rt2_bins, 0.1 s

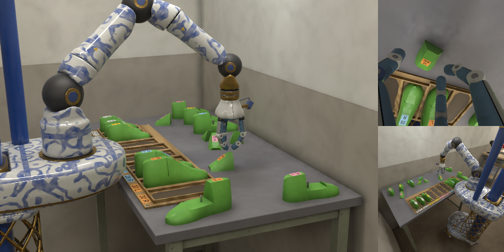R 561 -3 939, 0 0 -100, -17 -99 0, 51, tips 0 -72 146, 12 7 147, -12 7 147. Base. Camera -112 -1463 1456, 33 90 -27, 94 -35 -2

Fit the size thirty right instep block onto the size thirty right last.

0 128 128 128 128 128 128 169 128 128 128 128 128 128 128 128 128 128 128 128
